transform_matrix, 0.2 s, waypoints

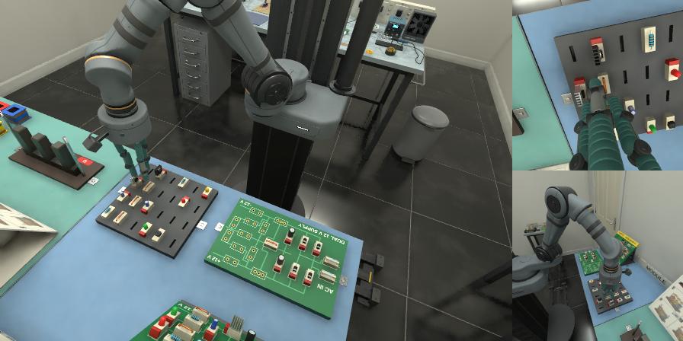R 475 -239 883, 0 1 -100, -53 85 0, 26. Base. Camera 843 193 1466, -65 -20 -73, -39 92 9
matrix: -0.848 -0.529 0.000 0.475 -0.529 0.848 0.005 -0.239 -0.003 0.004 -1.000 0.883; gripper: 0.026
base: 0.000 0.000 0.000

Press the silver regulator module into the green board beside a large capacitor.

matrix: -0.859 -0.511 0.003 0.475 -0.511 0.859 -0.002 -0.261 -0.002 -0.003 -1.000 0.877
